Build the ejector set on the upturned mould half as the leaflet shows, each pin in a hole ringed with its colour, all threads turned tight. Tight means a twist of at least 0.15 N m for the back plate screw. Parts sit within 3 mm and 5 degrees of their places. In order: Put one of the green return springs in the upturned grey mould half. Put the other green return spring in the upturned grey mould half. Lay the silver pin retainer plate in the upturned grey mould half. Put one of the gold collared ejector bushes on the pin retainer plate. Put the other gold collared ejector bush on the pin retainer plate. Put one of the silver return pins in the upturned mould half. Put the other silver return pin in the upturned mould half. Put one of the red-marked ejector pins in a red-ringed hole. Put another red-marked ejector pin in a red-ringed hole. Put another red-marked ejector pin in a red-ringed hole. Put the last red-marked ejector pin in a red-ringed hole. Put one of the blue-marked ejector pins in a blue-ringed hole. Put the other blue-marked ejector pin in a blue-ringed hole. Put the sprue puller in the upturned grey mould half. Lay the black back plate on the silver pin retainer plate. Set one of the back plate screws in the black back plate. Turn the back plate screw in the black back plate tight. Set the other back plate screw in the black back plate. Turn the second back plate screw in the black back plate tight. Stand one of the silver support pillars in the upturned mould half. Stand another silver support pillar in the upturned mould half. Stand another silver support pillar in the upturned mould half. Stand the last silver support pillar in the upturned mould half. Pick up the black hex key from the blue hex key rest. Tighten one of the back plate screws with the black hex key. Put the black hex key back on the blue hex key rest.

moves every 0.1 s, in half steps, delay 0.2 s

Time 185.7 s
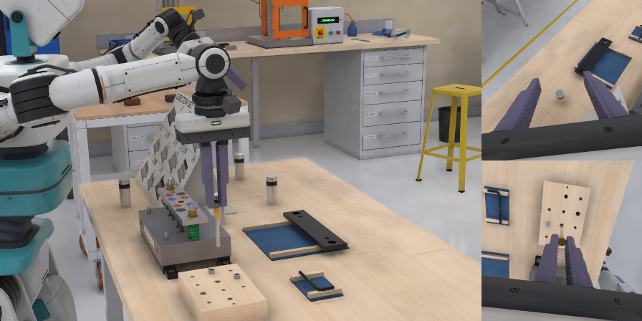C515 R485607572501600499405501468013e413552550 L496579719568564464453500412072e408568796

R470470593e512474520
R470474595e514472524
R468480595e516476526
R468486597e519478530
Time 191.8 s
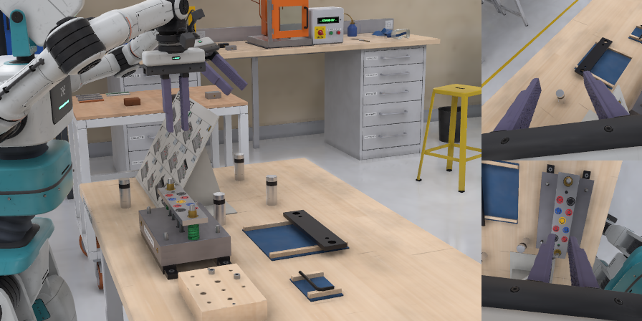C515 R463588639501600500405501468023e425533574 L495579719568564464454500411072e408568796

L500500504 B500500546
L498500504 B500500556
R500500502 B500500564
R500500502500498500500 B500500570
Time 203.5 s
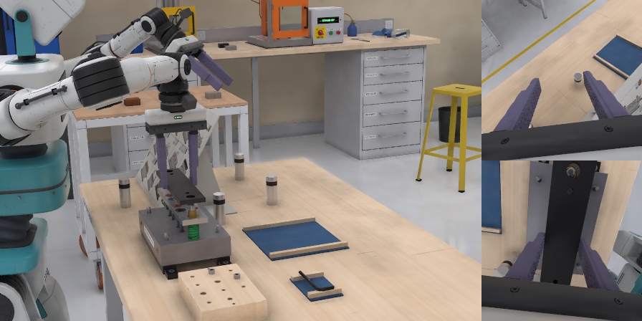C515 R462620638500600500405500468056e436549568 L487579738572564474467500406072e389568802

R500504500
R502516502500498500500
R502522502
R500520500
R498518500
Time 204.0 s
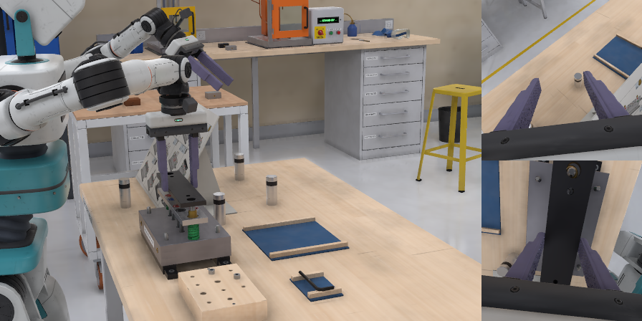C515 R462622638500600500405500468056e437550568 L487579738572564474467500406072e389569802

R500512500
R500504500
R498496500
hold
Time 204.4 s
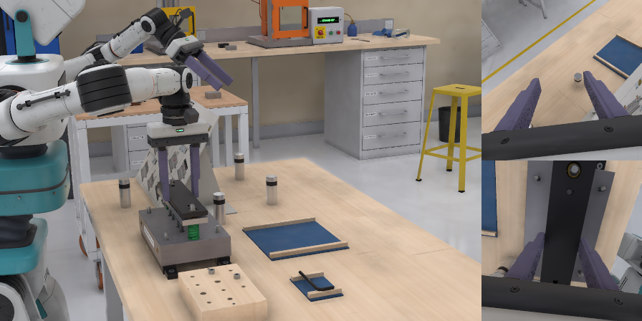C515 R462627638500600500405500468056e438552568 L487579738572564474467500406072e389569802

hold
R500498502500500500510
R500500502500500500508
R498496500
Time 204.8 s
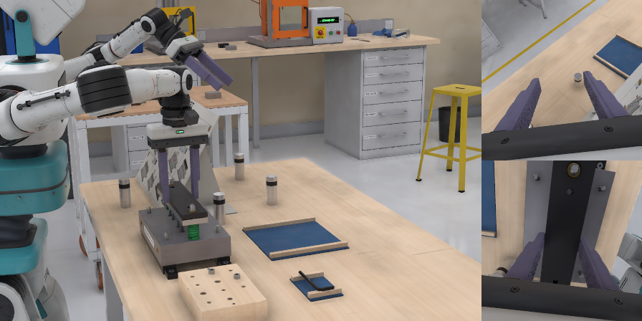C515 R462628639500600500405500468056e438552568 L487579738572564474467500406072e389569802

hold
R498496498
R500480500
R500456498e490476498
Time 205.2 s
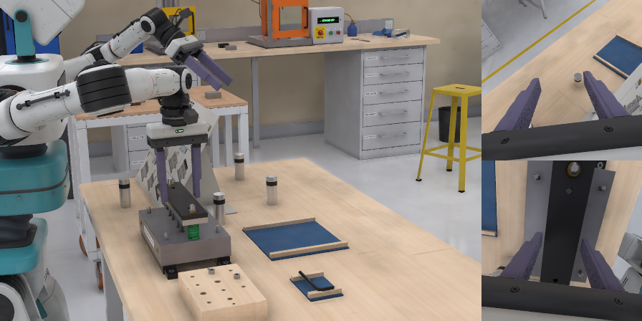C515 R462627639500600500405500468064e438552568 L487579739572564474467500406072e389569802

R502434492500498500500
R506426480500494500484
R517442450500482500500
R527464422500472500471
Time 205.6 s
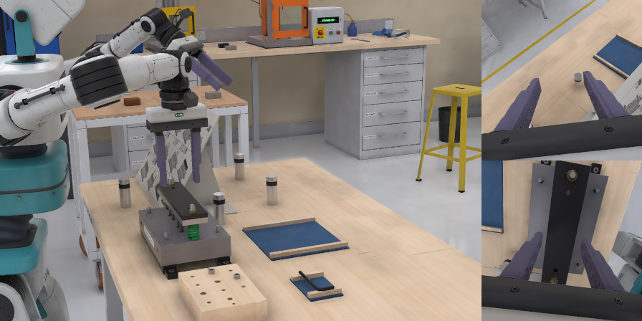C515 R463616637500600500406500466064e436548567 L487579739572564474467500406072e389569802

R532486405500468500500
R534502403498466500473e463524455
R532518405498466500500e465526461
R532530407498464500500e467530465
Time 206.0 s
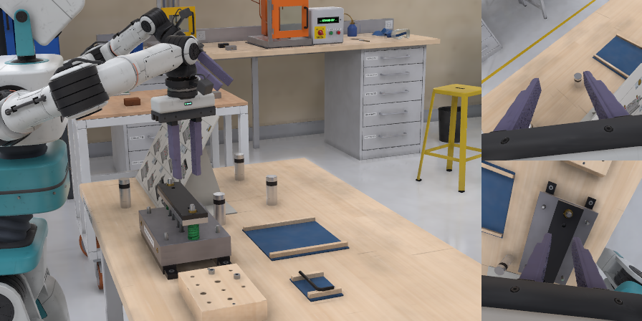C515 R469609620500600501415501447027e429550558 L487579738572564474467500406072e389569802

R530544409498464500500e469532469
R528554415498466500500
R529558419498466500500
R527562424500466498500
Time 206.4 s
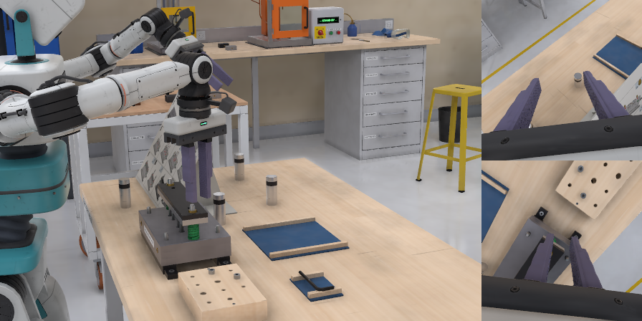C515 R476617599500600501432500426027e421557550 L487579738572564474467500406072e389569802

R523568434500470498500
R517570446498476500500
R511560470498486500500
R506544490500494498500
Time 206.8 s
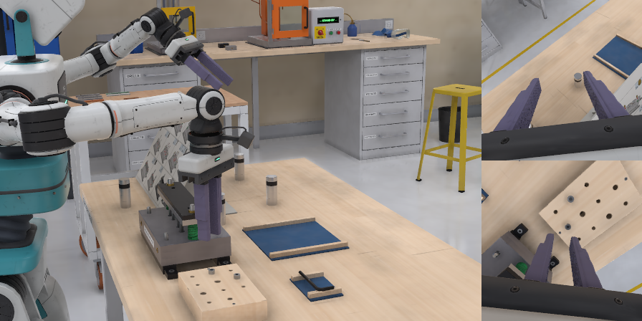C515 R482634582499600500453500412027e417565546 L487579738572564474467500406072e389569802

R500522498
R498506500
hold
hold
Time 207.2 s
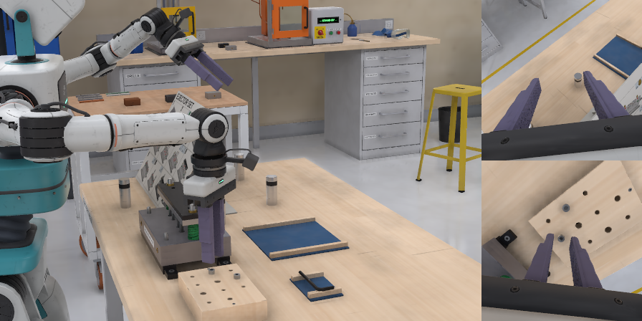C515 R482640581500600501456500410027e416567545 L487579739572564474467500406072e389569802

hold
hold
R502500500
hold
R502500500
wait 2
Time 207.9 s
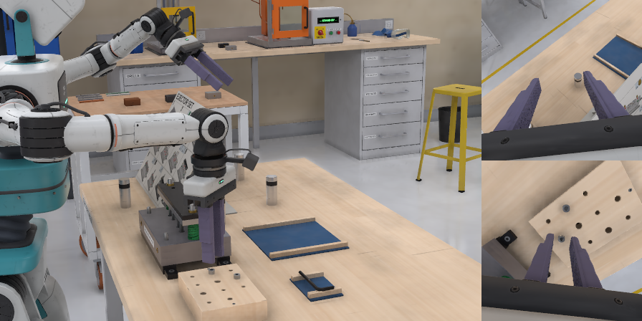C515 R483640581500600500456500410027e416567545 L487579739572564474467500406072e389569802

R500516502
R498530502498500500500
R498534500
R498528500
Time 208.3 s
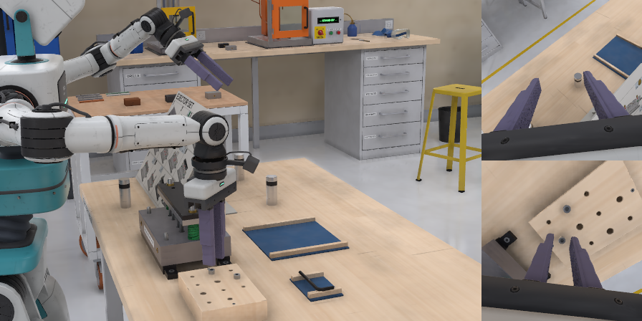C515 R483642581500600500456500410027e417567545 L487579739572564474467500406072e389569802

R498516500
Re502494502
hold
R502498500500500500473
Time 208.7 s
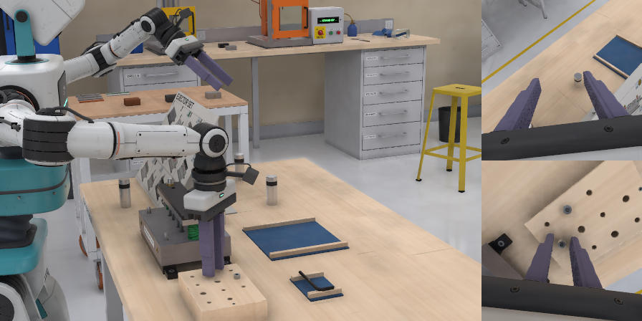C515 R482647581500600500456500410027e417568546 L487579738572564474467500406072e389569802

R500500498
hold
hold
hold
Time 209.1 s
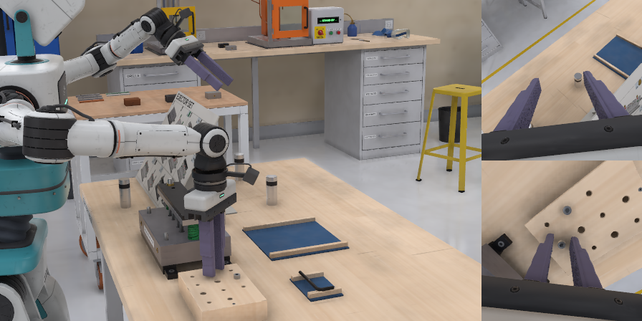C515 R482647581500600500456500410018e417567546 L487579739572564474467500406072e389569802

hold
R500496500
R500478500
R498456502
R492436510
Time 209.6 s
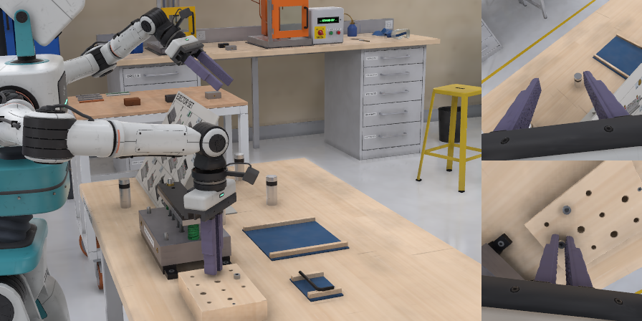C515 R482645581500600500456500410012e417567546 L487579738572564474467500406072e389569802

R480428520500496500500
R461436539500492500500
R445448555500488502500
R439454563500486502500
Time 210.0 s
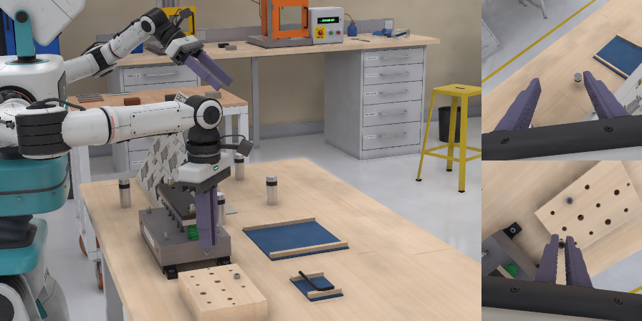C515 R477631586501600500458500409012e414565544 L487579738572564474467500406072e389569802

R437458565500486502500
R439460567500486502500e504480504
R441462573502486502500e514470514
R449466581502486502500e526468522
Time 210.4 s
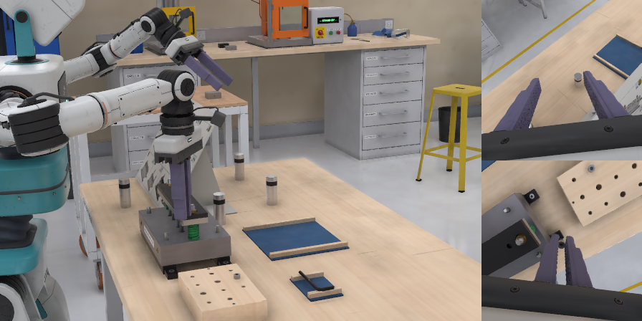C515 R465622598501600499467499406012e414563544 L487579739572564474467500406072e389569802

R460470587502486502500
R472476593502484502500
R484482596500484502500
R496490600500486500500
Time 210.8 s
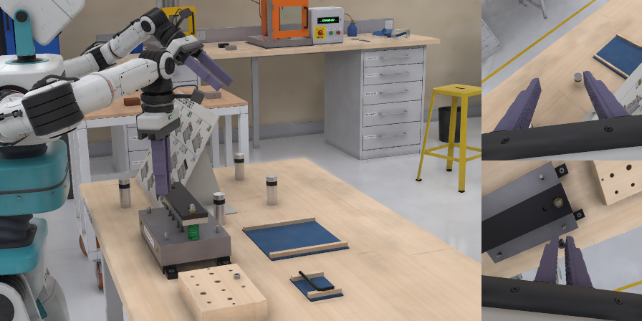C515 R455615616500600499478499403012e419556549 L487579739572564474467500406072e389569802

R506494602502486500500e559466573
R512498600502486500500e555470579
R516502598502486500500e551480581
R514516588502488500500e545492575
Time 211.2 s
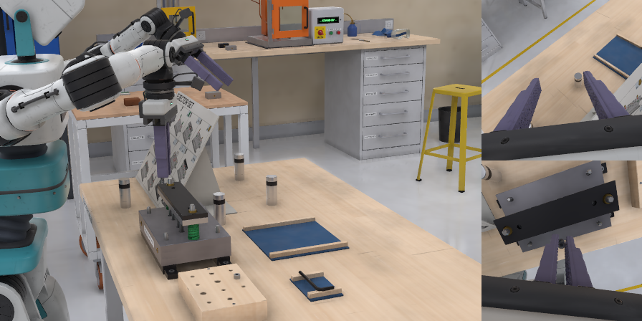C515 R454612638500600499489499401012e433548564 L487579739572564475467500406072e389569802

R511528574502490500500e535502563
R507536544
R504536516502498498500
R502522502
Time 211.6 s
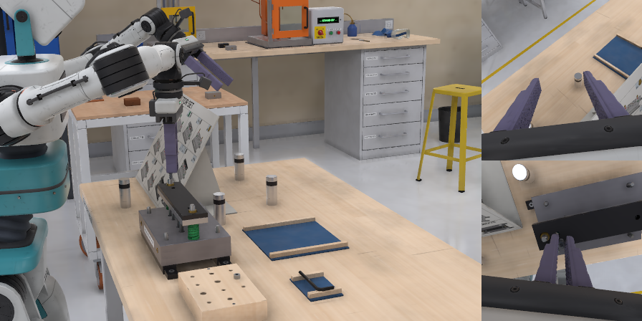C515 R457617656499600499497499400012e443546582 L487579739572564474467500406072e389569802

hold
hold
hold
R500506500
R502514500
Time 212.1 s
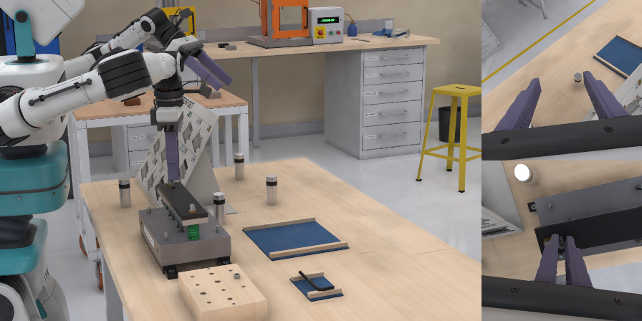C515 R457621657500600500498500400012e445548583 L487579739572564474467500406072e389569802

R500518498
R500514498
R500508500
hold
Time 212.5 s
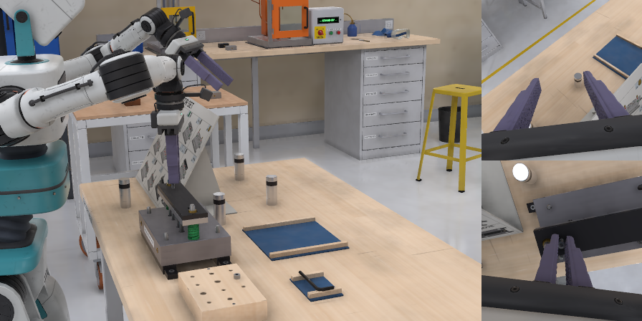C515 R457623657500600500498500400012e445549583 L487579739572564474467500406072e389569802

hold
R500500500500544500500
R500500498500590500500e494482498
R498500496500604500500
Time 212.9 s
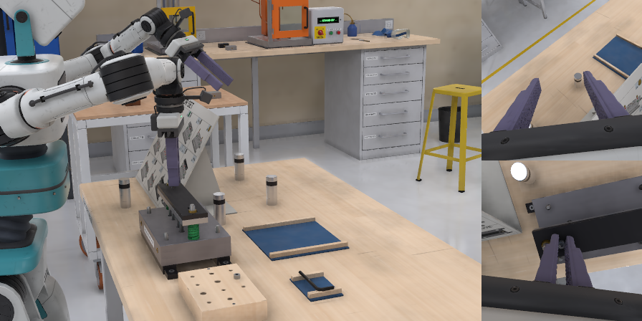C515 R457624657500600500498500400012e445549583 L487579738572564474467500406072e389569802

R498500496500606500500
R496500498500608500500
R496500498500606500500e492478500
R496500498500606500500
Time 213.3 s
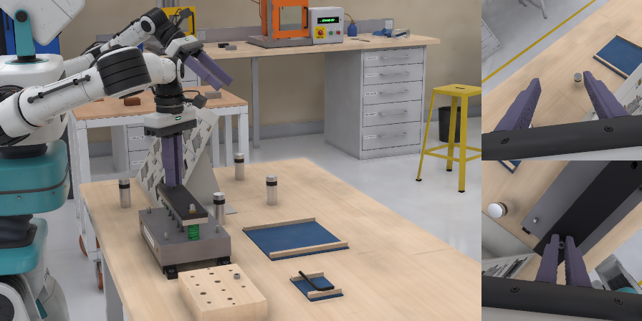C515 R457624656500600499430499428011e444546583 L487579739572564474467500406072e389569802

R496500500500606500500
R496500500500606500500e490478504
R496500502500606500500
R496500502500606500500
